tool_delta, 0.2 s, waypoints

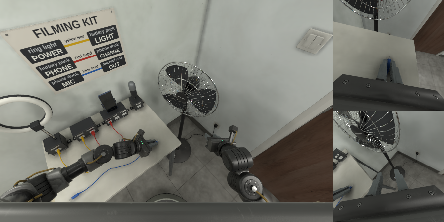R 217 601 307, -10 66 75, 99 15 1, 34. L -71 725 330, 62 64 46, 59 0 -81, 10. Base. Head 0 52. Camera 740, 0 79 61, 100 0 0

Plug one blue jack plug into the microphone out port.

L511509492500500500490 B500500500
